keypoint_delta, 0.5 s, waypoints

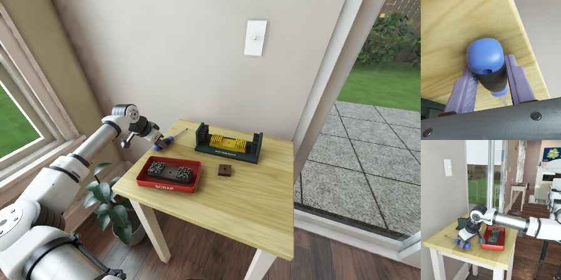R -219 482 578, 27 89 37, -81 0 59, 32. Base. Head -14 38. Camera 502, 0 62 78, 100 0 0

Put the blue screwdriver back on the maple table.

R501502501514502487483502509 B500500500 E501500
